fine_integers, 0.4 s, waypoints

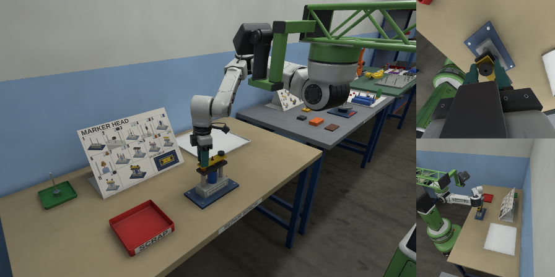R 595 303 975, 0 0 -100, 95 -32 0, 37. Base. Camera -75 765 1484, 72 -52 -45, -59 -81 0
59456,30344,97481,-25476,-18356,58,3697,0,0,0

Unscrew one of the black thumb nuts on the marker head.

59466,30371,97478,-30999,-4987,38,3696,-44,-2,-1
